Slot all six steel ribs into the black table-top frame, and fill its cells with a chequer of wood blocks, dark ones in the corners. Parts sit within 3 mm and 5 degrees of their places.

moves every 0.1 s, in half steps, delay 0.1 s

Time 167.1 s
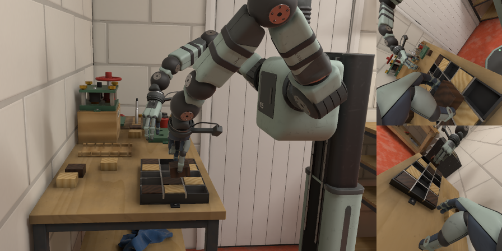C512 R470576566500600499469499405070t513498605i520580606m505581606r492534555e526497631 L502577483493600500510500401047t513491604i520431605m506431605r491464547e543477427

R453498593500538500500 L539522482e509514476
R455500596502540500500 L518524491e493516490
R459500598502540500500 L506518496e490510501
R465498598502538500500
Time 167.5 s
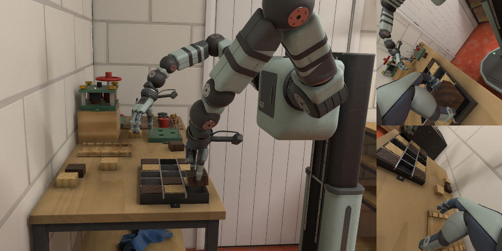C512 R459576587500600499443499418070t513498605i520580606m505581606r492534555e531500636 L509582480495600500511500401047t513491604i520431605m506431605r491464547e544480424

R471498600502538502500
R475498599500538502500
R479498601500538500500 L504498500
R481500605502538500500e511516511
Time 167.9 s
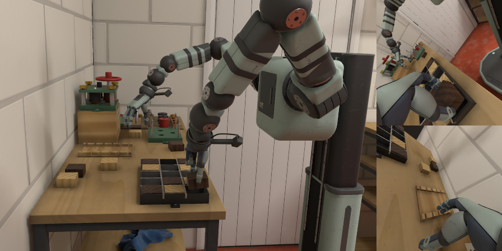C512 R452576609499600499422499437070t513498605i520580606m505581606r492534555e535503640 L509582480495600499511500401047t513491604i520431605m506431605r491464547e544480424

R483498603502538500500e509516510
R487498603502534500500
R487498603502530500500
R487498603502528500500
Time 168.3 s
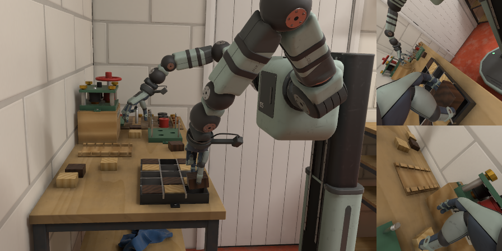C512 R448576632500600500408500461070t513498605i520580606m505581606r492534555e536506641 L509582480495600499511500401047t513491604i520431605m506431605r491464547e544479424

R487504601502522500500 Lt502484498m499507499
R489512599500518500500
R490528581500514502500
R493540556502510502500
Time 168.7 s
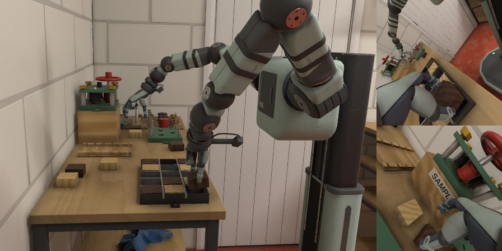C512 R444578654500600500403500476070t513498605i520580606m505581606r492534555e531509639 L509582480495600499511500401047t513491604i520431605m505431605r491464547e544479424

R498540530502506500500
R500530508
R504514498
R504502498
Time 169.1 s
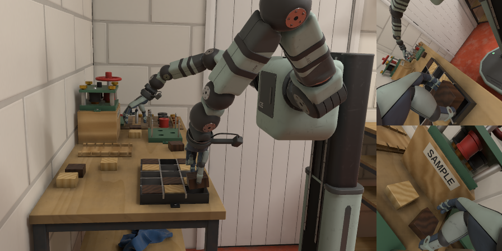C512 R443587660501600500402501479070t513498605i520580606m505581606r492534555e528514638 L509582480495600499510500401047t514491604i520431605m505431605r491464547e544479424

hold
hold
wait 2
R502496496 L500500498t500485498
R504494496
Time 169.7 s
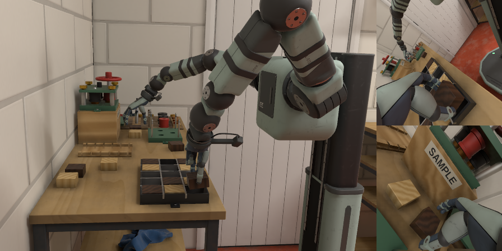C512 R443587660500600500402500480070t513498605i520580606m505581606r492534555e528514638 L509582480495600499511500401047t514491604i520431605m505431605r491464547e543480424

hold
hold
hold
R502508496t500502500i500498500m500497500 L500508498
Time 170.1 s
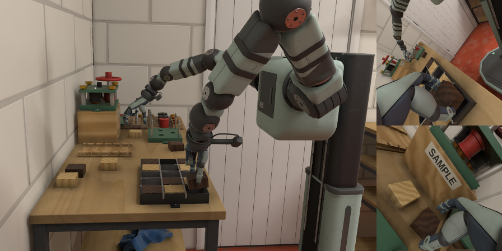C512 R444586660500600500402500480070t513498605i520580606m505581606r492534555e528513638 L509582480495600499510500401047t513491604i520431605m505431605r491464547e543480424

R500520494500502502500t500506500i500495500m500493500 L498516496500504500500
R500522494t500509500i500492500m500490500 L496516496
R502518496t500510500i500490500m500490500 L496510498
R504510498t500509500i500492500m500495500 L500510498498500508500
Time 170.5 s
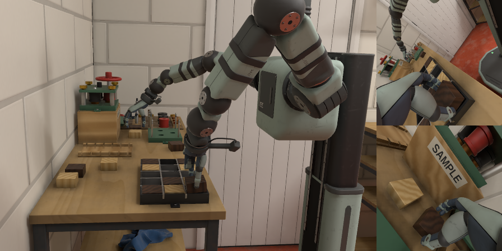C512 R443591659500600500402500480053t513506605i520572606m505571606r492534555e528516638 L508585480495600499509500400047t513491604i520431605m505431605r491464547e540482424

Rt500503500i500497500m500496500 L506510498499500514500
Rt500501500i500500499m500498500 L508510498499498516500
Rt500506500i499497500m500496499r500500499 L508508498499500514500
Rt501513499i499494500m500494499r500500497 L506504500499500510500
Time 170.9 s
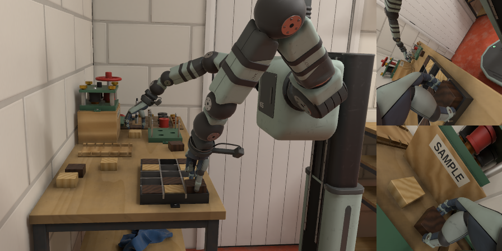C512 R443592659500600500402500480050t513507605i520570605m505569606r492534555e528516638 L508588480485599498509500400047t513491604i520431605m505431605r491464547e541483423

Rt501514499i499494500m500493499 L504500500
Rt501515498i500493499m500492498
Rm500491498r500500498
Ri500493499r500500498 Lt500488499i500506500m500505499
Rr500500498 Lt500496500i500502500m500502500
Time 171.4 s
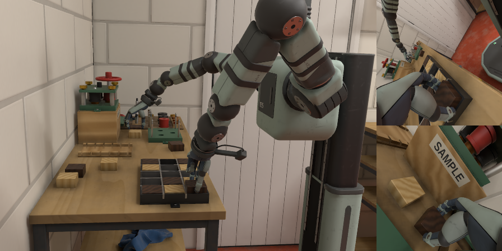C512 R443592659500600500402500480048t513508605i520568605m505568605r492534551e528516638 L509588480483598498509499400047t513491604i520431605m505431605r491464547e541483422

R502494498 Lt500501500i500499500m500499500
R502482498m500492499r500500498
R502464496 L502494498i500499500m500499500
R505440484500498500500 L500480500t500501500i500498500m500499500
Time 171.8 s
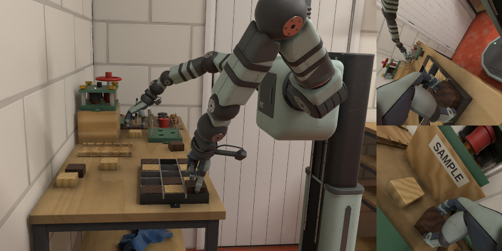C512 R443590659500600500402500480048t513508604i520568605m506568605r492534549e528514638 L508588480483598498509499400050t513493604i520430605m505430605r491464547e542483422

R510428467r500501499 L496466502500498500500t500503500i500497500m500497500
R515446435498492500500e529470511 L475468511502494498500t500506500i500494500m500494500r500501502
R521472405498486498500e529484513 L449480521504488498500t500508500i500491500m500491500r500501504
R520490391500480496500 L433492525504478496500r500501504
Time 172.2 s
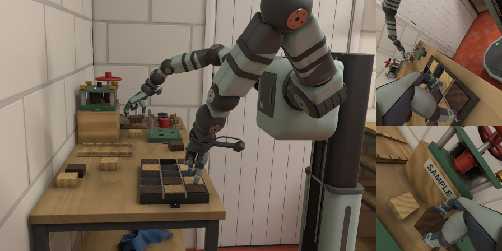C512 R445578649499600500403499476048t513508604i520568605m506568605r492535548e535508641 L504582482483599498512500401059t513497604i520425605m505425605r491465548e541480426

R518498389500474498500m499492498r499501499 L431498528506470496500r500501505
R520498389498468498500 L433498527508466496500m500498500r501501504
R522496391498464498500 L435498527508464496500r501501503
R524496391498462498500 L435498525508464496500r500500502
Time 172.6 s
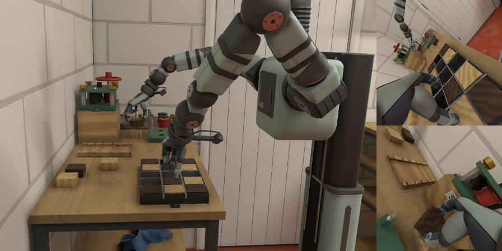C512 R449578625502600499410501457047t513508604i520568605m505568605r491536547e536505641 L489581488488599499534503406069t513502604i520420605m505420605r492466554e533482432

R524496389496460496500 L433498527508462496500
R526498390496460496500 L433498527510462495500
R528498392498462496500e475488481 L435500527510462495500
R532496392498462498500 L435500525508462494500
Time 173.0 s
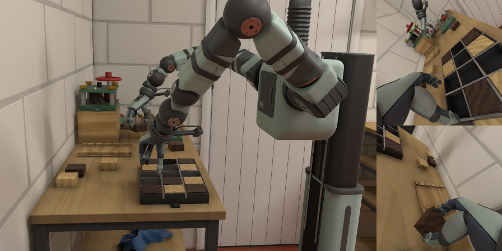C512 R455578602504600498427502432047t513508604i520568605m505568605r491536547e532502638 L474581494492600502559506420070t513502604i520420605m505419605r491466555e526485439

R534498392498462498500 L433498527508462494500
R537498394498462498500 L435496527508464496500
R539498394498462496500 L435498525508464496500
R541498398498462496500 L435500525508462496500
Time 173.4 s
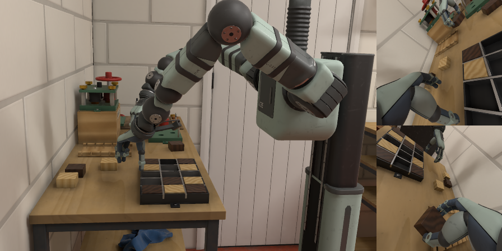C512 R462578578507600499449502414047t513508604i520568605m505568605r491536547e525498631 L459581500495600505580507440070t513502604i520420605m505419605r491466555e519488448

R543496396498462498500 L433498527508462496500
R545496398498462498500e460494458 L435498527508462494500
R549496397498462498500e457496452 L435498527508462494500
R549498399498462496500 L435498525508464496500
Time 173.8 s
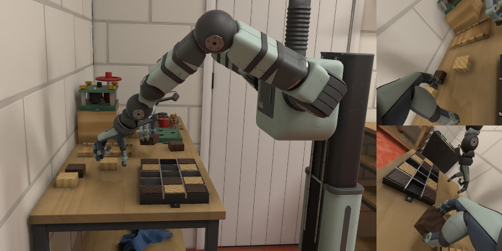C512 R472577556509600500476502403047t513508604i520568605m505568605r491536547e517495622 L444581507498599510594505466070t513502604i520420605m505419605r491466555e513493460

R549498399498462496500 L433498525508464496500
R549498399498468498500 L435500523506464496500
R549500401498474498500 L437500525506466496500
R545506410498478498500 L439506525506470496500
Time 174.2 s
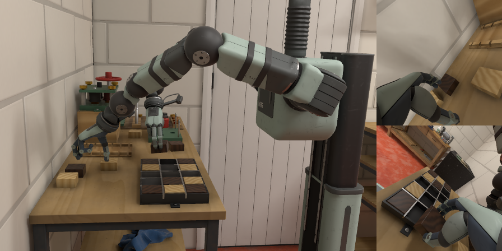C512 R483577534511599501502501400047t513508604i520568605m505568605r491536547e508493607 L429582512499599514600502493070t513502604i520420605m505419605r491466555e509503474

R536512428498486500500 L445514523504478498500
R524520453498492500500 L465520516502488500500
R515524477 L484520507502494502500
R506514492 L496512500
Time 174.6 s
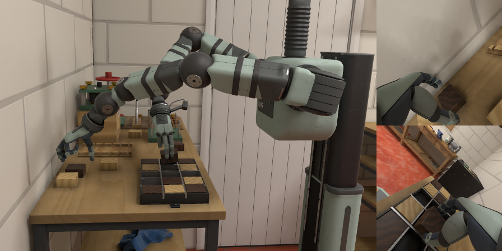C512 R489581521512599502512500401047t513508604i520568605m505568605r491536547e503495599 L419586517499599517600499507070t513502604i520420605m505419605r491466555e508517485

R504504498t499515499r500501500
hold
hold
hold
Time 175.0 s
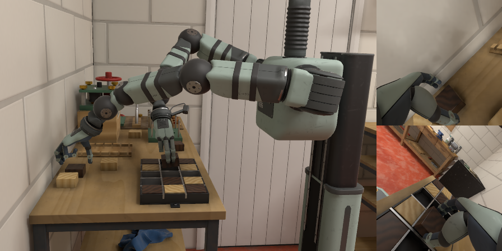C512 R490583521512599501512500401048t512508605i520568605m505568605r491536547e503496598 L418587517499598517600500508070t513502604i520420605m505419605r491466555e508518486

hold
Rt501516499 L506498496
R500500500 L506496494
L506496496
hold
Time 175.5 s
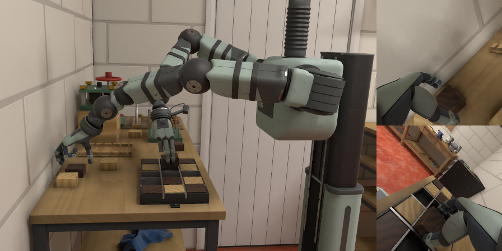C512 R489583521512599501512500401047t512508605i520568605m505568605r491536547e503496598 L418587517498598517600500508070t513502604i520420605m505419605r491466555e507517485

hold
hold
R504504496500500504500t502516498 L502510496500498500500t500496500i500504500m500503500
R504508492500500506500 L500520496500496500500t500492500i500507500m500507500
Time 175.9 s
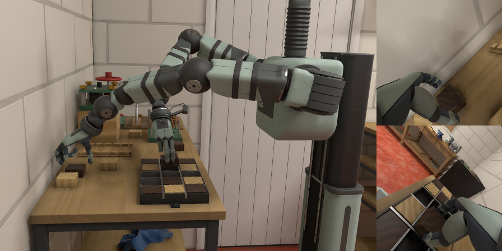C512 R489583521511599501512500401047t512508605i520568605m505568605r491536547e503496598 L418587517498598517600500508068t513501604i520421605m505420605r491466555e507518486

R502510494 L502526498500496500500t500489500i500510500m500510500
R498510496500500502500 L504520498t500494500i500505500m500511500
R500510498498500506500 L506512498t500495500i500505500m500505500
R506510500499500512500 Lt500495500i500505500m500501500
